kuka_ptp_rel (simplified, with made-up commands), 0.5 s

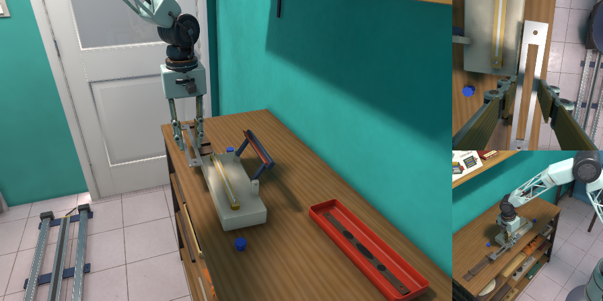R joints -24 30 105 0 45 -62, 692 302 115, 1 0 -100, -100 5 -1, 40. Torso joints 25. Camera 540 -580 613, 25 82 -52, 95 -31 -2

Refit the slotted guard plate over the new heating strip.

PTP_REL {A1 6.85, A2 -1.11, A3 1.99, A4 -0.01, A5 -0.89, A6 -6.85}
GRIP(34.9)
